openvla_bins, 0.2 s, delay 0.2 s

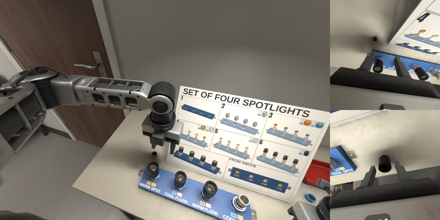R 337 329 328, -7 86 51, 95 22 -24, 54. L -6 126 451, 0 74 67, 95 22 -24, 54. Base. Camera 508, 0 -74 -67

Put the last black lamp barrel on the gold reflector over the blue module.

128 130 130 128 128 128 125 128 128 128 128 128 128 126 128 128 128
